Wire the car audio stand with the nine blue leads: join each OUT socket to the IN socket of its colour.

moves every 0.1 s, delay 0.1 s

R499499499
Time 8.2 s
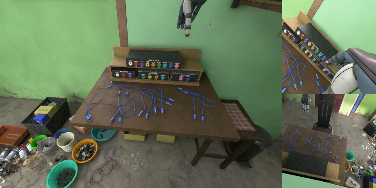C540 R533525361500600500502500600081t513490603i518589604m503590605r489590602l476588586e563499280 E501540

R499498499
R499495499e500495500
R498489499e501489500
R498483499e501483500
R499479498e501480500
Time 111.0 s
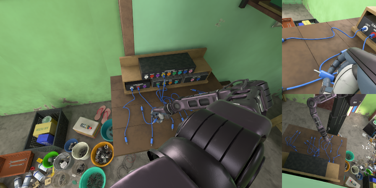C554 R519670328480590461437519575003t515528590i515548591m506538553r492536547l482535543e582579305 E459554

R495497517496529498500
R496497520496532498500
R496497522496534498500t501506498i501494497
R496498523495535498500t501508497i501493496
R495499522495534499500t501509496i502491495
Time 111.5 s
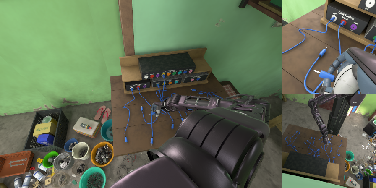C554 R516669338464588469485527595003t515528590i515547591m506538553r492536547l482535543e581593292 E459554

R494500522495534500500t501510495i502490494
R494500521495534500500t501511494i502489493
R493500521495534501500t502512495i501488493
R493501521496534502500t502513494
R493502521496533502500
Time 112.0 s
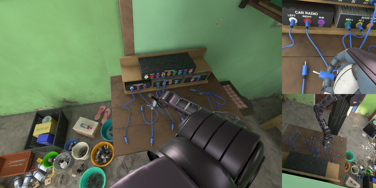C554 R513669350450585487540536584002t515528590i517547591m506538553r492536547l482535543e569609286 E459554

R493502521496533503500
R494502521496533503500
R493503522497534503500
R493503523497534504500e463512511
R492505523498533504500e463509514
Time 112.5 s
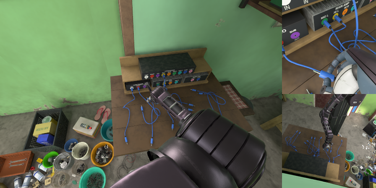C554 R511670361445583511575543550001t515529590i517547591m506538553r492536547l482535543e554617287 E459554

R492507525499532504500e461505516
R492511530499525503500
R492515535500516502500
R493513533500507501500
R495507526
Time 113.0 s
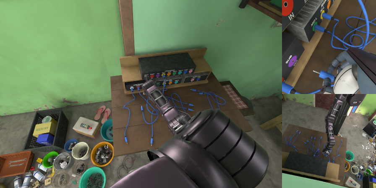C554 R507675378450580534586550509001t515529590i517547591m506538553r492536547l482535543e533616300 E459554

R497502516
hold
Rt503510496i501490494
Rt502506498i500494497
Rt502505498
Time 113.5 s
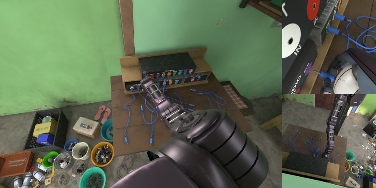C554 R506677384450580534586550509002t515528590i516547591m506538553r492536547l482535543e529614304 E459554

hold
hold
R499499501503500500500
R497500504505500500500
R497500505505500500500
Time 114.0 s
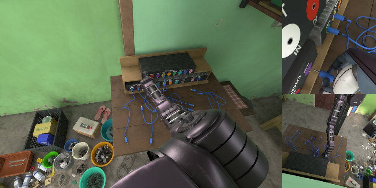C554 R506677385450579536586550510002t516528590i515547592m506538553r492536547l482535543e529614304 E459554

R497500505
R499499503
R499498501
R500496500
hold
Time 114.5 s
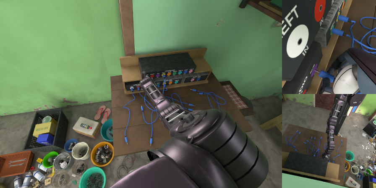C554 R505676387450577539586550512002t516528590i515547592m506538553r492536547l482535543e528614304 E459554

R500497500
R499499502
hold
Rt500507498
Rt501508497i502492496
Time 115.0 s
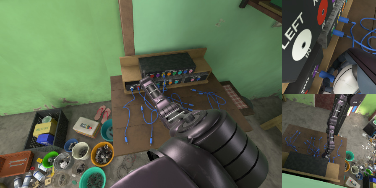C554 R505676388450578539586550511002t516528590i515547592m506538553r492536547l482535543e528613305 E459554

Rt501510496i502491495
Rt502511495i502489494
Rt501512494i501488492
Rt502512494
R499500500501500500500t502515492i503486491
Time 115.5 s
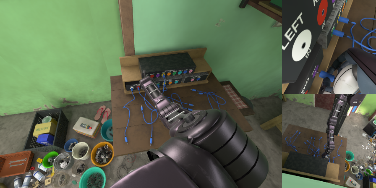C554 R505676388450577539586550511002t515528590i515547592m506538553r492536547l482535543e528613305 E459554

R499499501507503501500t503522486i504479484
R498498503512506502500t504523485i505478483
R497498507511505502500t504523484i505478482
R496497511
R496497513t504523484i506477481
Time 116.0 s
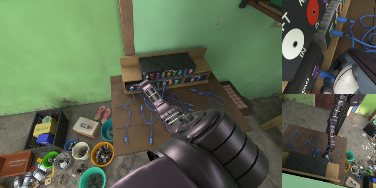C554 R505676389451571551586550513001t515529590i515548592m506538553r492536547l482535543e527615303 E459554

R496496514
R497497512
R497497509
R499498504
R500498499
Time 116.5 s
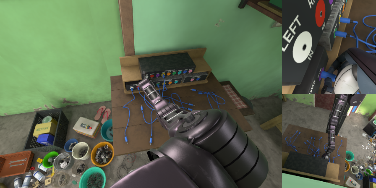C554 R505676392451571551586550512000t513530590i515548592m506538553r492536547l482535543e526614306 E459554

R501498497
hold
Rt504524483i506476480
hold
hold
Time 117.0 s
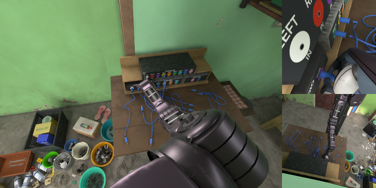C554 R505676390451571551586550513000t514530590i515548592m506538553r492536547l482535543e527615303 E459554

R500498499t504522484i506477482m500500501
Rt502513492i503487491m500499504r500500501l501499502
Rt501500499i500501498m500500506r500498505l501499505
Rt500494501i499508499m500499508r500497506l500499504
Rt500493501i499508499m500499504r500499506
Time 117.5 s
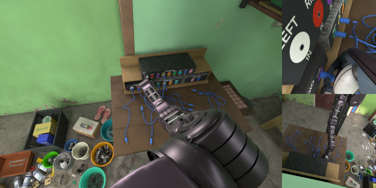C554 R505676390451571551586550513002t514529590i515550592m506537557r492534550l483534546e527615303 E459554

Rt500493501i499507500m500499503r500500505l500500501
Rt500497500i500502501m499500502l500500501
Rt500500499r500500503l500500501
Rl500500501
Rt500501500i500499500l500500501
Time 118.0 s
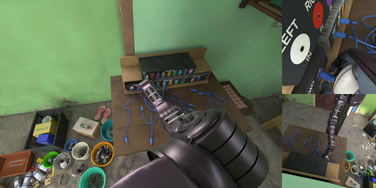C554 R505675390451571551586550513011t514523591i515556592m505536562r492533556l482533548e527615303 E459554

Rl500499502
hold
R502496495m501501501
R507487487500498500500r500501500
R510479477500493500500e534510478
R511479466501485499500r500500499e545508472
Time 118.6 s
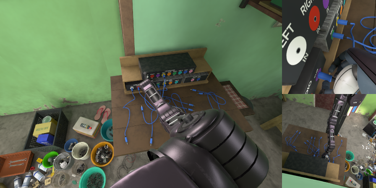C554 R507672387450571550586550514011t514523591i515556592m506537563r492534557l482532550e534618297 E459554

R506484461501477498500e548503473
R498490464501470496500
R491495469502465495500
R487498474503463495500
R486500476503464496500
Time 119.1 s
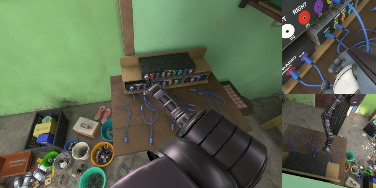C554 R506667370437574525572544553011t514523591i515556592m506537563r492534556l482532550e555616289 E459554

R486500476504464497500
R486500477504464497500e527479511
R485500477505463497500e523477516
R484500477505464498500e519477519
R484501477505465499500
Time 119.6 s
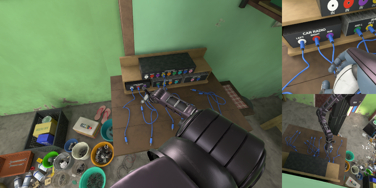C554 R499667357437577489528535590011t514523591i515556592m506537563r492534556l482532550e566607294 E459554

R483501477506464499500
R483501478506464500500
R483501477506463501500
R484501478505464501500
R484501477505464502500
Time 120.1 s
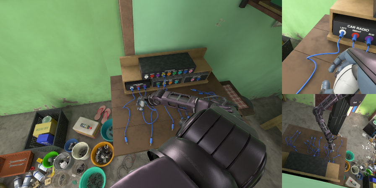C554 R491668344454580462469525592011t514523591i515556592m506537563r492534556l482532550e568597305 E459554

R483501477505464503500
R482501476505464504500
R482501475505464504500
R482502475504463505500
R482503475503463505500
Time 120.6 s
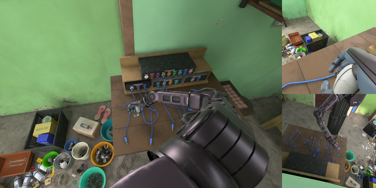C554 R484669332478582448419515557011t514523591i515556592m506537563r492534556l482532550e560599309 E459554

R482503475503464506500
R483505474502464506500
R483507475502465506500
R484508477501467505500
R486511480500471504500
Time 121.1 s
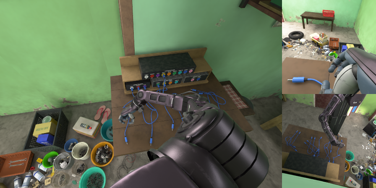C554 R476672319504583445400504499011t514523591i515556592m506537563r492534556l482532550e543606311 E459554

R490515485500479503500
R494515490500486502500
hold
R499502498
hold
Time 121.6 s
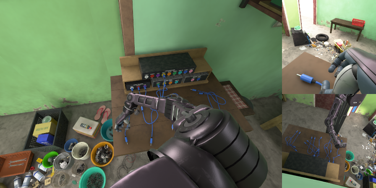C554 R473677314516584447404500471011t514523591i514556592m506537563r492534556l482532550e533609311 E459554

hold
hold
R503501490
R507503480
R509505475
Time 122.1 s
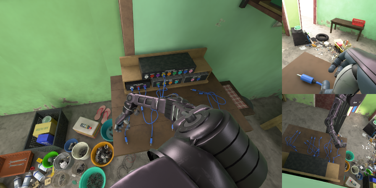C554 R474678311516584448404500472011t514523591i515556592m506537563r492534556l482532550e536609309 E459554

R508508478
R504512486
R501515493
R499515498
R499512499
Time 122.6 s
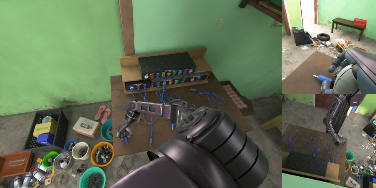C554 R477683304516584448404500472011t514523591i515556592m506537563r492534556l482532550e537612306 E459554

R499506500
hold
hold
Rm499499500
Rt500505500i500495500
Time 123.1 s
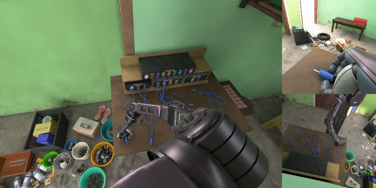C554 R477686304516584448404500472010t515523591i515555592m506537563r492534556l482532550e536613305 E459554

hold
Ri501495500
Ri501495500
Rt500499500i501495500
Rt500499499i500498499
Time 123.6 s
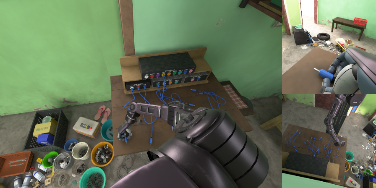C554 R477686304516584448404500472003t515528591i515550592m505536562r492534556l482532550e536613305 E459554

Rt500506497i501492496m500500498r500500498l501501498
Rt501513494i502488493m500500497
R500500499t501510496i502491495r500500497
Rt501506498i501494497m500500497l500500498
Rr500500498
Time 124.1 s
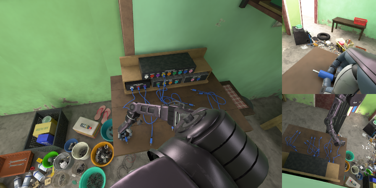C554 R477686304516584448404500472001t515528590i516547591m505536560r492534554l482533548e536613305 E459554

Rm501500497r500500498l500500498
Rr500500498l501500498
Rm500500497r500500498
Rr500500498l500500498
hold
R500499500501501500500m500501498r500501498
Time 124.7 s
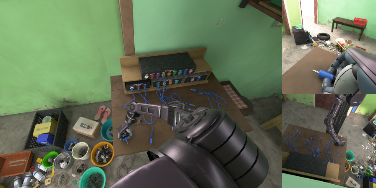C554 R477686304516584448404500472002t515528590i515547592m505536555r492534550l482533545e536613305 E459554

R500492501501502500500
R501484503501505499500
R505479507501512498500
R508477512501520496500m500501499r499501499l500501499
R510478518501526494500
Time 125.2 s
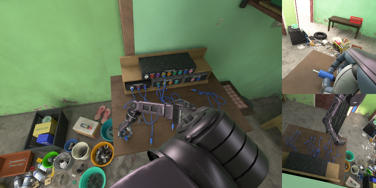C554 R478679307511584448401503484002t515528590i515547592m505537553r492534548l482533544e546609306 E459554

R511481520500529493500e534481504
R511485521500531493500t500507497i501493496r500501499l500501499
R512487522499532493500t500506497i501494497
R512489521498532493500t501507497i502493496
R512490522498533493500
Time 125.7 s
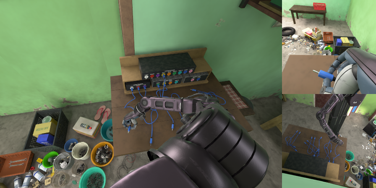C554 R483671317493584446407515535003t514528590i515547592m505538552r491536547l482535542e561600307 E459554

R511491521497532493500t501508497i501492496
R511490522496532493500t501506497i500493496
R512491521495532494500t501506498i500494497
R512491521495532495500t501507497
R511492521494533495500t501506498
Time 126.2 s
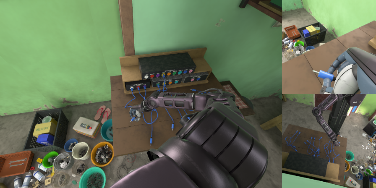C554 R489666329473583450442528577003t514528590i515547592m505538552r491536547l482535542e569594306 E459554

R511492521493532496500
R512492521493532496500
R512491521493533497500
R511491521492533498500t501507497i501493496
R511491520492532499500
